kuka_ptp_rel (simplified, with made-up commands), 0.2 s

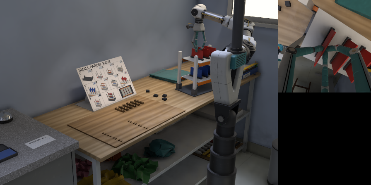R joints 116 70 -101 81 95 -103 114, 537 -599 306, 0 -2 -100, -23 -97 2, 3, tips 0 -10 199, 6 4 198, -4 4 200. Torso joints 369. Base. Camera -733 1627 945, 59 -72 -36, -78 -63 0

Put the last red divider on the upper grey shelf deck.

PTP_REL {A1 0.03, A2 0.05, A3 0.02, A4 0.11, A5 -0.01, A6 -0.03, A7 0.06}
GRIP(5.0)
SET_thumb({thumb_x 0.0, thumb_y -1.5, thumb_z 0.4})
SET_index({index_x 1.8, index_y 1.9, index_z 0.4})
SET_middle({middle_x -1.8, middle_y 1.5, middle_z 0.1})
